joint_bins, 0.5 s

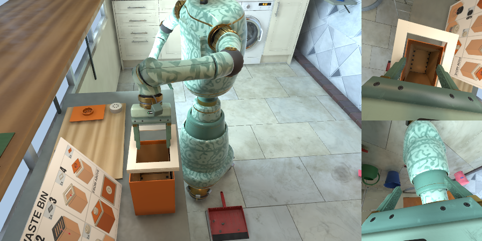R joints 11 60 -58 97 -104 63 -127, 188 -255 689, -33 55 -77, -87 -50 1, 110. L joints 123 64 -113 62 -134 108 33, 512 631 1126, 10 33 -94, 96 -30 0, 79. Torso joints 344. Base. Camera 637 1173 1672, -28 -72 -64, -93 36 1

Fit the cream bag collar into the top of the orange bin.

128 128 128 128 128 128 128 255 128 129 128 128 128 128 129 255 128 128 128 128
